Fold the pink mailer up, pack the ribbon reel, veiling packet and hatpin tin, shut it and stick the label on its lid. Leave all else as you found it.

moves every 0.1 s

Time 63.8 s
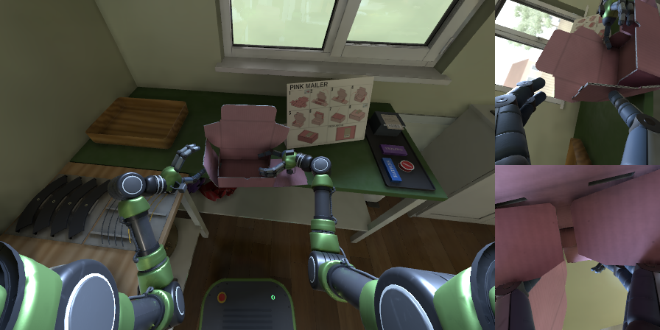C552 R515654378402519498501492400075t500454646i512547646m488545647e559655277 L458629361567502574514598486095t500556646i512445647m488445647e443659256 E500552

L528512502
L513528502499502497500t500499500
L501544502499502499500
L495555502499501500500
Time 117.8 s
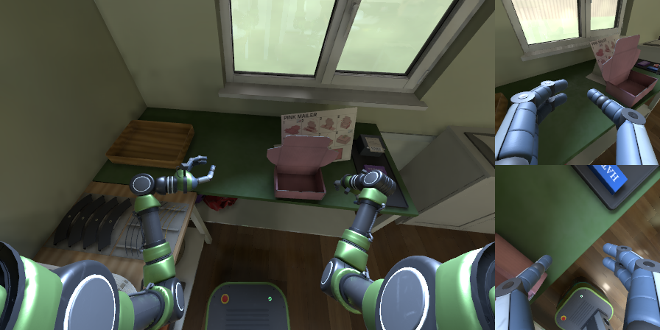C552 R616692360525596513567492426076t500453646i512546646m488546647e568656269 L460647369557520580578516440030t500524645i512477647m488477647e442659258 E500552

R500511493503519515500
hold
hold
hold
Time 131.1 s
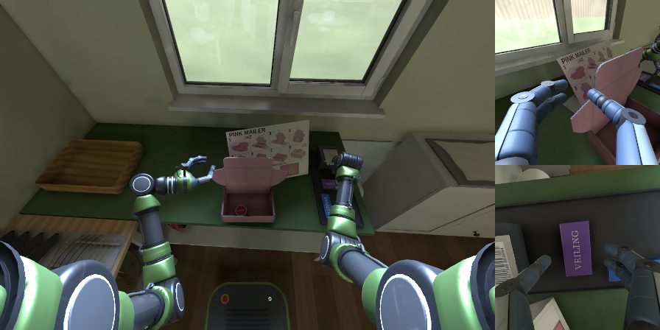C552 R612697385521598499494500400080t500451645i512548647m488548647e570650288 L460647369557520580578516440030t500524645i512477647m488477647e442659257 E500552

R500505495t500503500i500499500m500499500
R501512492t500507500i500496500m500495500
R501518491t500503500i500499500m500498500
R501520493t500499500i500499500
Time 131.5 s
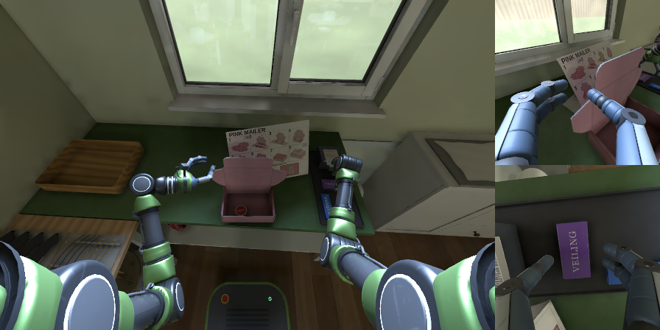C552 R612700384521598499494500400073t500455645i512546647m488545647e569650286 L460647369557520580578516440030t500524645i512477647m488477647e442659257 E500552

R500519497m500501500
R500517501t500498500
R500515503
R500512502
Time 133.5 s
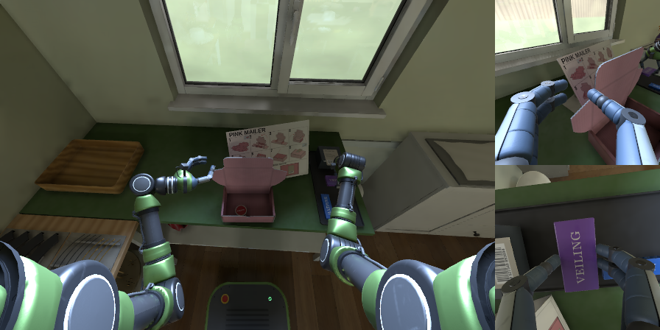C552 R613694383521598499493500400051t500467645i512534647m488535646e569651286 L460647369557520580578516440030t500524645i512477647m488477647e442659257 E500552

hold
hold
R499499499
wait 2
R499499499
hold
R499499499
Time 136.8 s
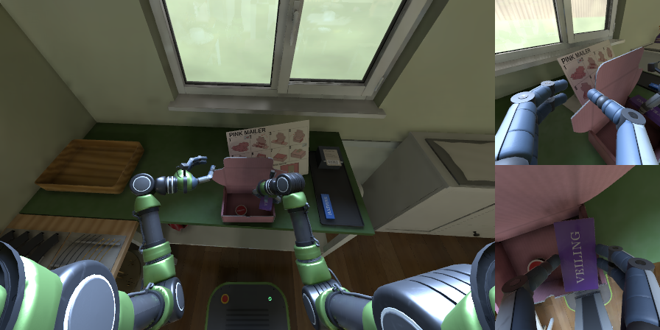C552 R520688354505597522598499481050t500467645i512534647m488534647e553659258 L460647369557520580578516440030t500524645i512477647m488477647e442659258 E500552

R452525504498477501500
R467534504498484501500
R482540502499491501500
R494540500
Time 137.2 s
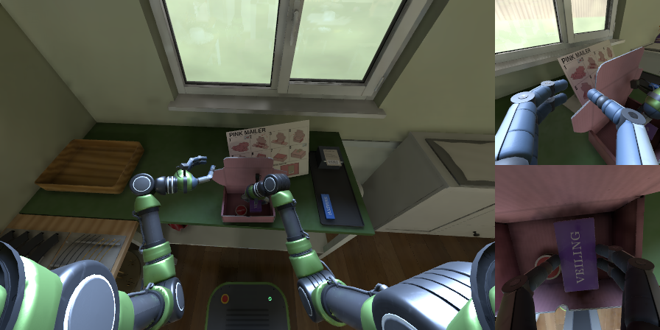C552 R509699356501598521600499499050t500467645i512534647m488534647e551658263 L460647369557520580578516440030t500524645i512477647m488477647e442659257 E500552

R499536498
R500527498
R501518499
R501511500
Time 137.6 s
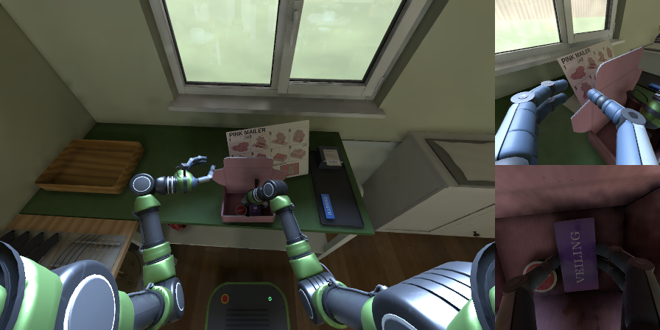C552 R509707356501598521600499500050t500467645i512534647m488534647e551658262 L460647369557520580578516440030t500524645i512477647m488477647e442659258 E500552

R501507500
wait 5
R501499499
hold
hold
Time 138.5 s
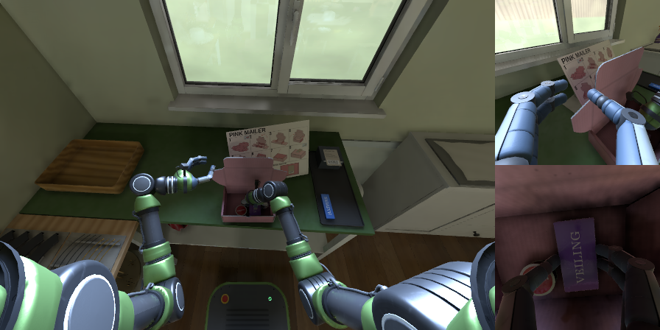C552 R509709356501598521600499499050t500467645i512534647m488534647e552658261 L460647369557520580578516440030t500524645i512477647m488477647e442659258 E500552

R501499499t500506499i500494499m500495499
R501497499t500499500i500499500m500499500
R501495499t500499500i500502500m500502500
R501491499t500498500i500503500m500503500
R500480499t500497500i500504500m500504500
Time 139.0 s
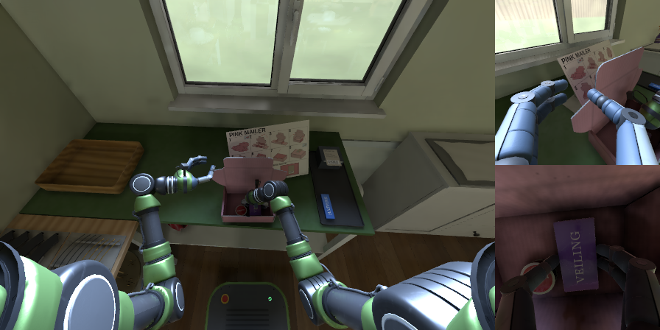C552 R509708356501598521600499499055t500465645i512536647m488536647e552658261 L460647369557520580578516440030t500524645i512477647m488477647e442659258 E500552

R500468499t500492500i500508500m500508500
R500454499t500491500
R504447499
R523454497500501501500
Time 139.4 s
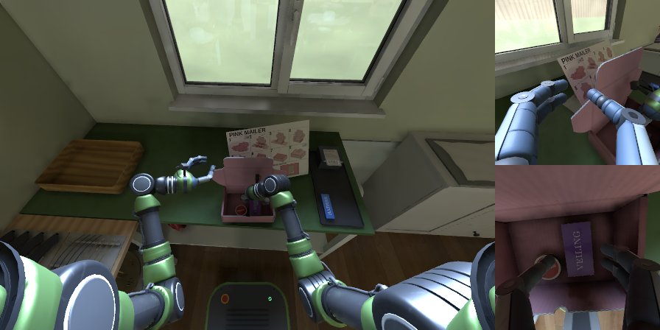C552 R509696356501598521600500499070t500456645i512543647m488543647e551658263 L460647369557520580578516440030t500524645i512477647m488477647e442659258 E500552

R545469494501503501500
R564484492501505501500
R572493493501505500500
R574498495500505500500
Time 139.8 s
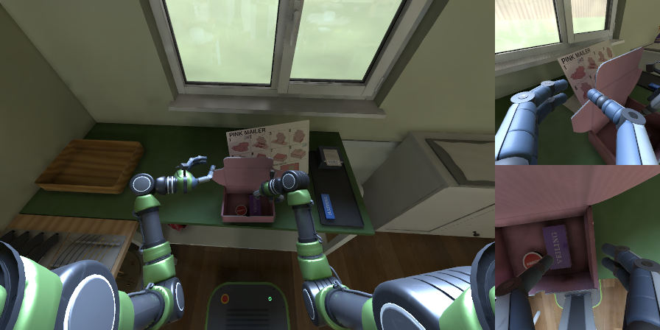C552 R523688354500598522600501496072t500455645i512543647m488544647e554659259 L460647369557520579578516440030t500524645i512477647m488477647e442659258 E500552

R574501497500505500500
R574505498500505500500
R574507499500505499500
R573510499499505499500
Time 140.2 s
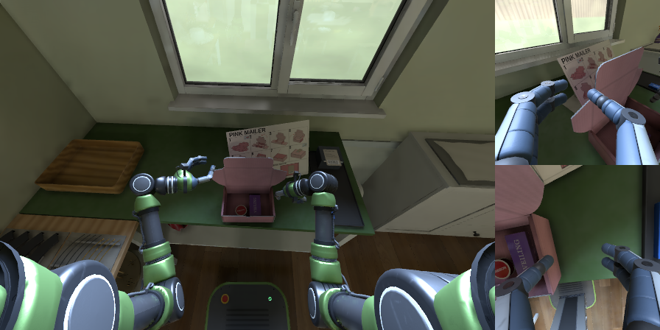C552 R549689354501598522599502490072t500455645i512544647m488544647e557659257 L460647369557520579578516440030t500524645i512477647m488477647e442659258 E500552

R573511500499505499500
R573512500499505499500
R573512499500505499500
R573512499500505499500
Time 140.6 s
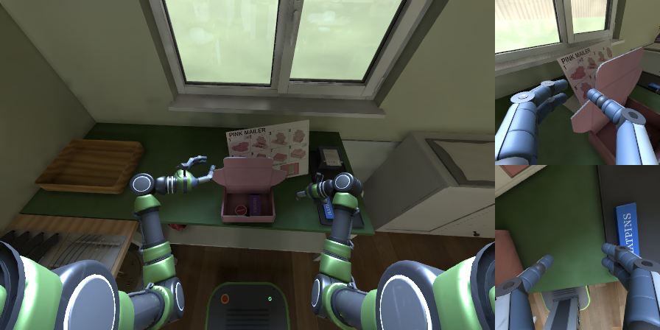C552 R570692354502598521599501485072t500455645i512544647m488544647e560658261 L460647369557520579578516440030t500524645i512477647m488477647e442659258 E500552

R572512498500505499500
R564510498499505499500
R552508498
R533505498
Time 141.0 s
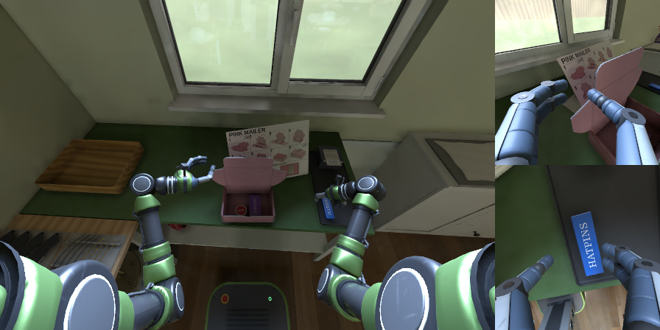C552 R594696354503598520598501480072t500455645i512544647m488544647e565657266 L460647369557520579578516440030t500524645i512477647m488477647e441659258 E500552

R517502499500501499500
hold
R501499499
hold
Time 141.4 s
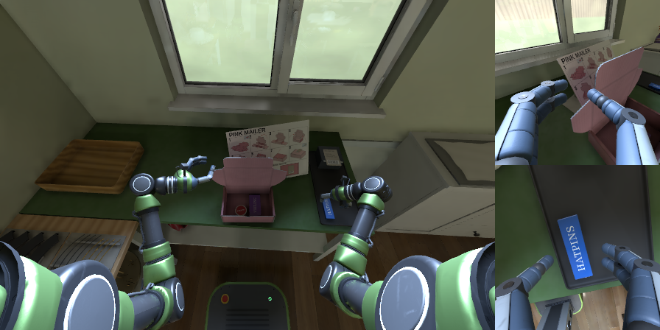C552 R599697353504598520598500479072t500455645i512544647m488544647e567657267 L460647369557520580578516440030t500524645i512477647m488477647e442659258 E500552

hold
R501507500t500505500i500495500m500495500
R502515501
R502522501t500505500i500495500m500495500
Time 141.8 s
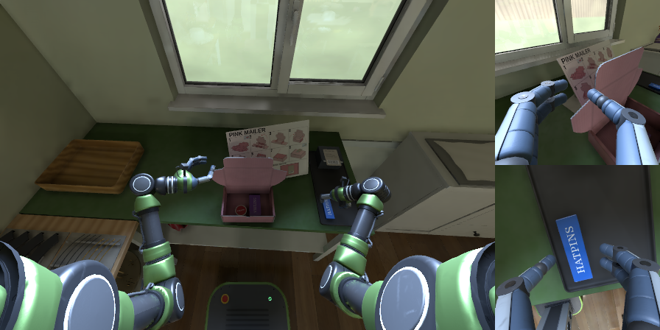C552 R599700354504598520598500479064t500459645i512540647m488540647e567657267 L460647369557520580578516440030t500524645i512477647m488477647e442659258 E500552

R501523501i500498500m500498500
R501521500t500507499i500495499m500495499
R500518499t500502500i500498500m500498500
R500513499t500500501i500499500
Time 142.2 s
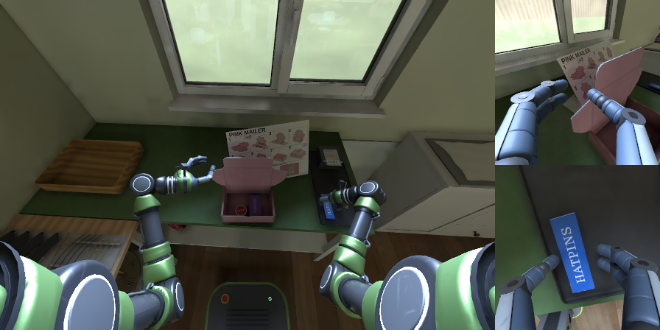C552 R599707354504598520598500479057t500463645i512536646m488537646e567657267 L460647369557520580578516440030t500524645i512477647m488477647e442659258 E500552

R500510499i500501500
Rt500499500
hold
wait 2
Rt500508500i500492500m500492500
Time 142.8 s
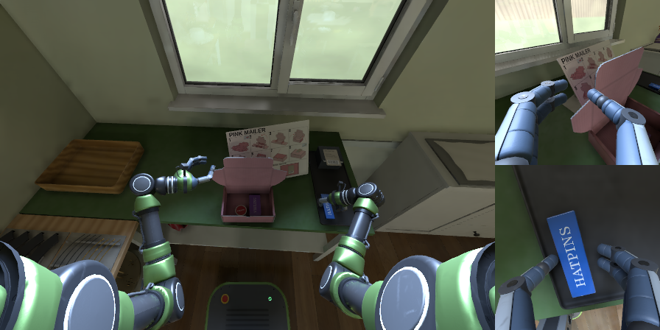C552 R599709354504598520598500479059t500462645i512537646m488537647e567657267 L460647369557520580578516440030t500524645i512477647m488477647e442659258 E500552

Rt500512500i500488500m500488500
Rt500512500i500488500m500488500
Rt500511500i500488500m500488500
Rt500502499i500499499m500498499
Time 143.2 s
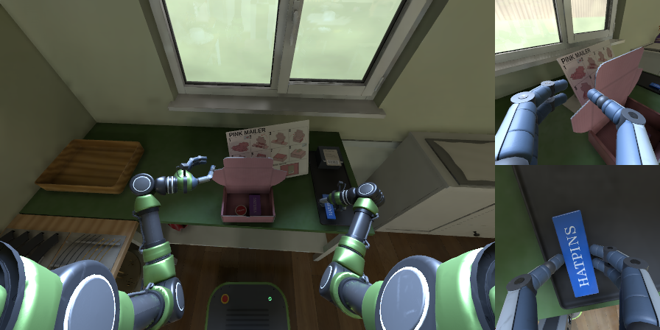C552 R599709354504598520598500479038t500472646i512526647m488528647e567657267 L460647369557520580578516440030t500524645i512477647m488477647e442659258 E500552

R499500499t500506498i500498499m500494498
Rt500512496i500494498m500491497
Rt500512496i500493498
Rt500510497i500493498m500490498
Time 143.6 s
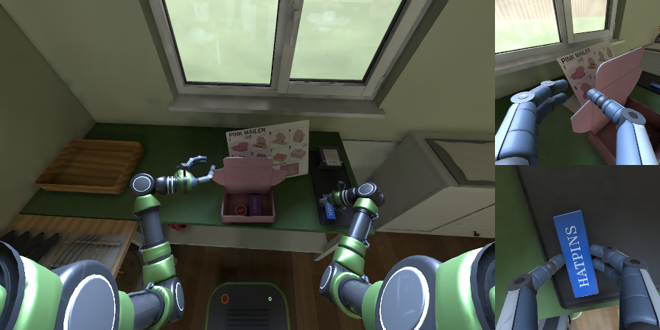C552 R599709354504598520598500479036t500474645i512526646m488528646e567657267 L460647369557520580578516440030t500524645i512477647m488477647e442659258 E500552

R500497499t500508498i500494499m500491498
R500492499
R500484499
R500472499
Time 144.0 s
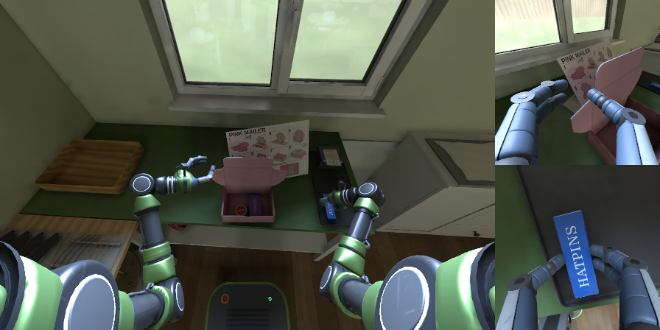C552 R599707354504598520598500479036t500474645i512526646m488528646e567657267 L460647369557520580578516440030t500524645i512477647m488477647e442659258 E500552

R500457499
R500456499
R499468499t500509498i500493498m500490498
Rt500510498i500492498m500489498
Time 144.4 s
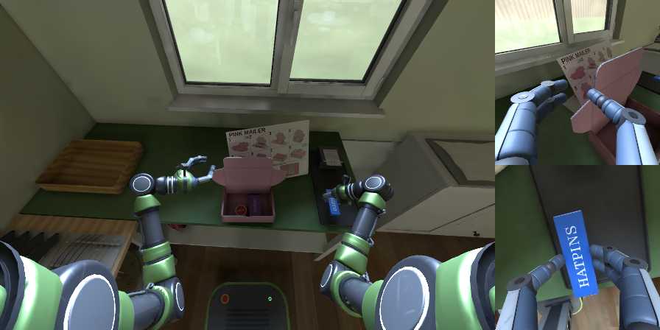C552 R599696354504598520598500479036t500474645i512526646m488528646e568656268 L460647369557520580578516440030t500524645i512477647m488477647e442659258 E500552

Rt500512497i500491498m500488498
hold
Rm500488497
R496499499
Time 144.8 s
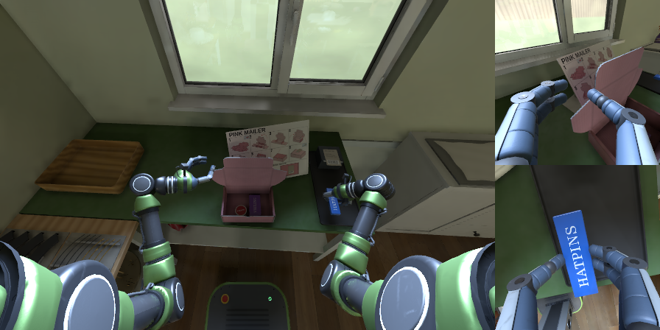C552 R599694354504598520598500479036t500474645i512525646m488528647e568656268 L460647369557520580578516440030t500524645i512477647m488477647e442659258 E500552

R478496499500499500500
R456492499500498501500
R438490498500496501500
R430489497500496502500
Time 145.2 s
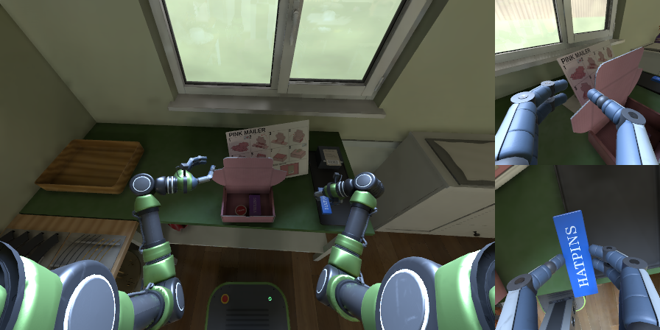C552 R586692354503598520598501481036t500474645i512525646m488528647e564657265 L460647369557520580578516440030t500524645i512477647m488477647e441659258 E500552

R428489497500496502500
R429489497500497502500
R428490497500497502500
R428491497
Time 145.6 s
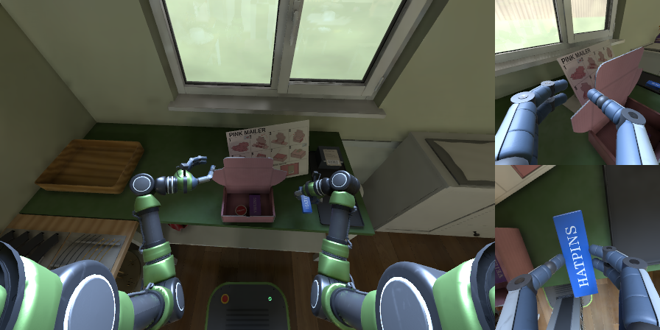C552 R563688353501598520599502485036t500474645i512525646m488528647e559659260 L460647369557520580578516440030t500524645i512477647m488477647e442659258 E500552

R428492497501497501500
R428493497
R428494497
R428496498502499500500
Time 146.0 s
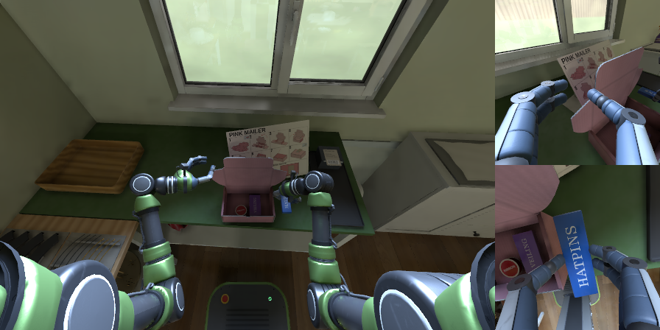C552 R540687353501598521599502487036t500474645i512525646m488528647e556659257 L460647369557520580578516440030t500524645i512477647m488477647e442659258 E500552

R428499501
R428502503501500500500
R428507507500500499500
R433513509499501499500
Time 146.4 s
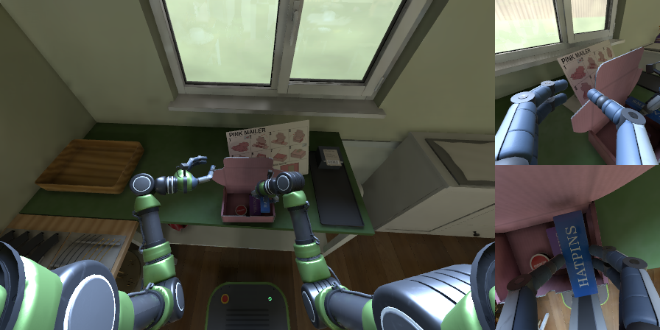C552 R516688354502598521599501487036t500474645i512525646m488528647e553659259 L460647369557520580578516440030t500524645i512477647m488477647e442659258 E500552

R452524507
R473534504
R491538501500500500500
R499535499
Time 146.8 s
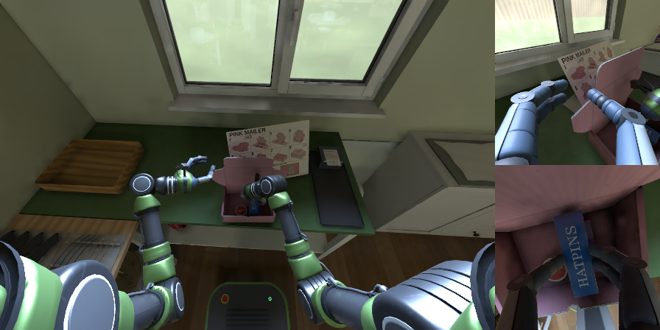C552 R507698356503598520599500486036t500474645i512525646m488528647e551658262 L460647369557520580578516440030t500524645i512477647m488477647e442659258 E500552

R501527499
R501519499t500510497i500493498m500490497
R500512499t500508498i500495499m500492498
R500507499
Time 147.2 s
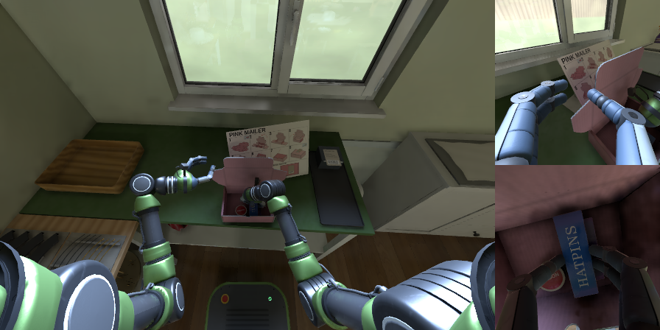C552 R507704356503598521599500486036t500473645i512525646m488528647e551658261 L460647369557520580578516440030t500524645i512477647m488477647e442659258 E500552

hold
Rm500491498
hold
hold
R501498499t500504499i500497499m500496499 L508503504500507500500
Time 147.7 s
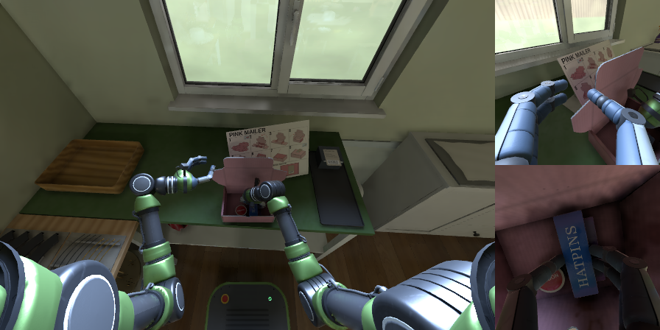C552 R507705356503598521599500486036t500473645i512525646m488528647e551658261 L460647369557520580578516440030t500524645i512477647m488477647e442659258 E500552

R501497499t500501500i500499500m500500501 L515506508500513500500
R501495499t500499500i500502500m500502500 L521508512501519500500
R500491500t500497500i500503500m500503500 L524508513501520500500
R500480500t500496500i500504500m500503500 L530505509501515500500
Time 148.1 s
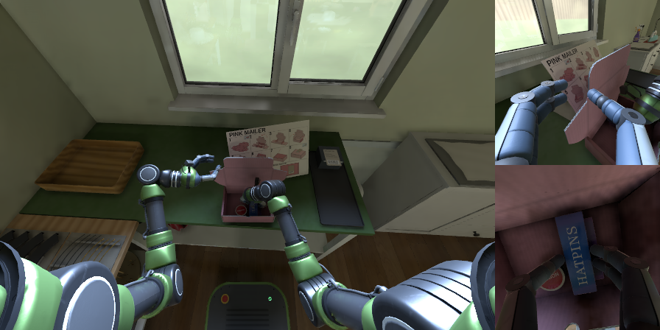C552 R507703356503598521599500486041t500471645i512528647m488530647e551658261 L467649373571520567565517426030t500524645i512477647m488477647e440657266 E500552

R500468499t500492500i500509500m500507500 L535502504
R500454498t500492500m500506500 L535500500
R501446497501499499500 L529499498
R506455492503494496500i500503500 L518499498
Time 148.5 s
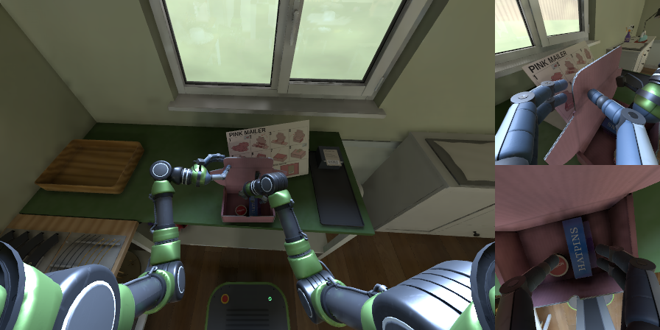C552 R507689356503598521599500487056t500463645i512535647m488536647e551658262 L477650373574520564562517423030t500524645i512477647m488477647e441657269 E500552

R510471487506489493500
R510487487505489493500
L501499499
hold
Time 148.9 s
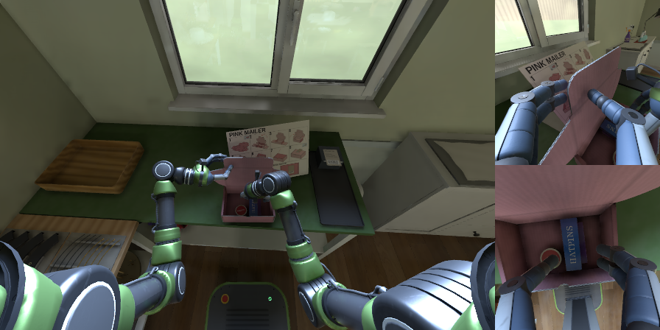C552 R510684353507596527600494496057t500463645i512536647m488537647e551658260 L478650373574519564562517423030t500524645i512477647m488477647e441657269 E500552

hold
hold
R506497495503493496500 Lt500496500i500505500m500504500
R512494492506487492500 Li500506500m500505500
R517492490508482488500 L501499499t500495500i500506500m500505500
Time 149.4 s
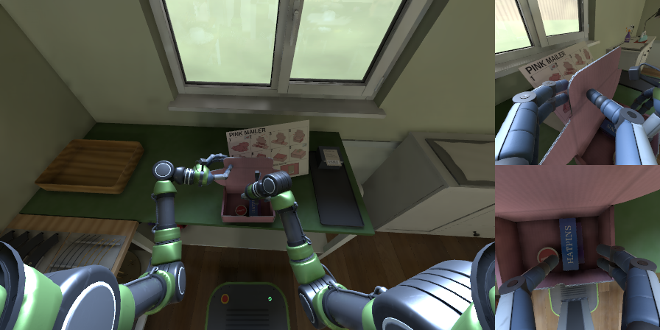C552 R511684351509595530599490503057t500463645i512536647m488537647e552659259 L478650373574520564562517423024t500521645i512480647m488480647e441657268 E500552

R518491491508480487500 Lt500496500i500506499m500505500
R518492493508479487500 L502500499t500496500i500506499m500505500
R518493495507479486500 L502500499t500496500i500506500m500505500
R518493498507479486500 L502500498503500500500t500496500i500505500m500505500
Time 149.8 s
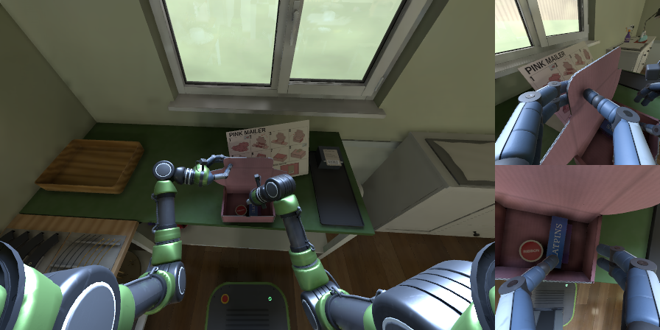C552 R517681350514590541594475523057t500463645i512536647m488537647e553659256 L479650373574519564562517423013t500516645i512487646m488486647e441657269 E500552

R518493499507479486500 L502500497507501500500t500496500i500505500m500505500
R518494500507479487500 L501501495513501500500t500496500i500505500m500505500
R517494500507479487500 L500503493517501500500t500496500i500505500m500505500
R516495501507479486500 L500504492521501500500t500501500i500500499m500505500
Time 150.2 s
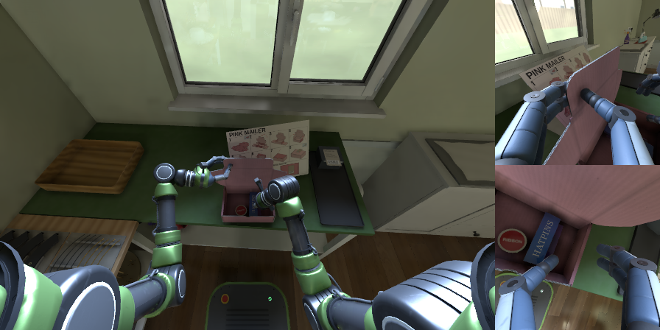C552 R522679350516585550583461539057t500463645i512536647m488537647e554659253 L479650373575514565561523424006t500513645i512490647m488490647e442657266 E500552

R515495502508479486500 L500504492523502501500t500498499i500504498m500502499
R514495503508479486500 L500505492524503501500t500492496i500509496m500505497
R513496503507479486500 L500505493523504502500t500486494i500514494m500508496
R512496504507479486500 L500505493523505502500t500485493i500516493m500508496
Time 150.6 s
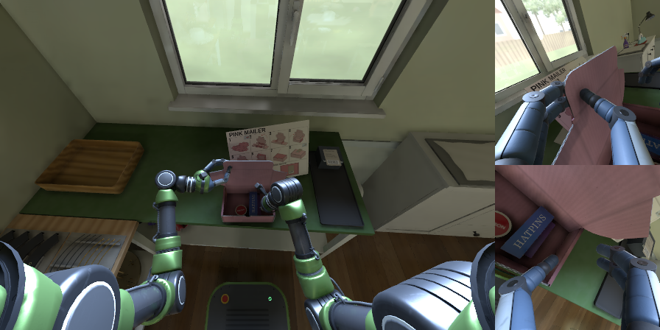C552 R527678352515577562562444554057t500463645i512536647m488537647e555659251 L479651370577496564559544432003t500511644i512489647m488494646e442658263 E500552

R512496504507479486500 L499506494523505503500t500487494
R512497504507479486500 L499506494523505504500i500517493
R511497504508479486500 L499507495523506505500t500488495
R511497504508479486500 L499508495523506506500i500519491
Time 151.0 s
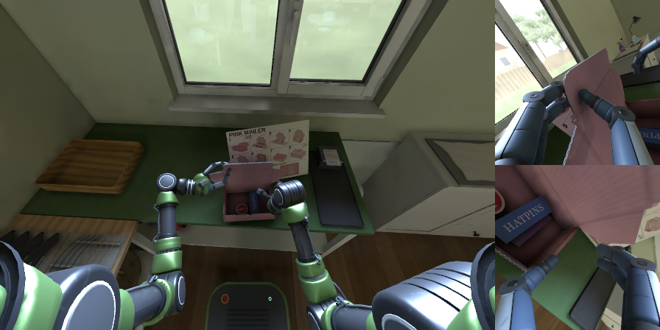C552 R531676353511569571539431561057t500463645i512536647m488537647e555659249 L479652368581483556553562442001t500510644i512488648m488495645e442658263 E500552

R510497505508479486500 L498508496522507507500
R510497505507480486500 L498509496522507509500
R510497505507480486500 L498509497521507511500t500491496i500522490
R509497505507480486500 L498509498521507512500
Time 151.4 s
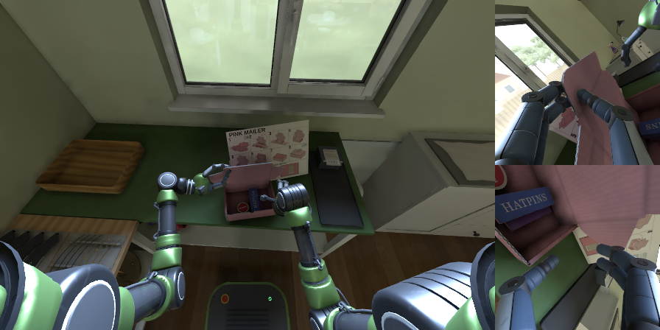C552 R534675355504562578513422561057t500463645i512536647m488537647e556659246 L479653367587478544543579456000t500508643i512486649m488495645e441658266 E500552

R509497505507479486500 L497509498521507513500i500524489m500505498
R509497505507479486500 L497510498520506514500
R509497505507479486500 L497510498520506516500
R508497505507480486500 L498509499520505517500
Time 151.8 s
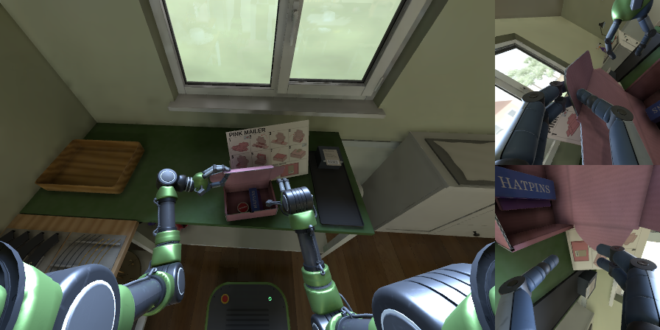C552 R537674357493556583487417555057t500463645i512536647m488537647e557659242 L479656366593482533528592473000t500507643i512488648m488494646e440657269 E500552

R508497505507480486500 L498508500519504518500t500494498m500508497
R507497504507481486500 L498507500519503519500i500520490m500508496
R507497504507481486500 L498507500519502519500m500509496
R507496504507481486500 L498507499519501519500t500493497i500518491
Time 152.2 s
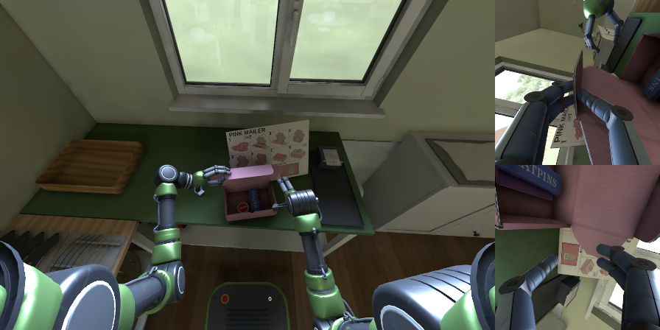C552 R539673359483551584463417543057t500463645i512536647m488537647e557659239 L479658366596494526508599493000t500507644i512491647m488493646e441657269 E500552

R507496505507481486500 L499507499518499519500i500517492
R507496505507480486500 L499506499518498519500
R507496505506480486500 L499506500519497519500m500510495
R507496505506480485500 L499507500519496518500
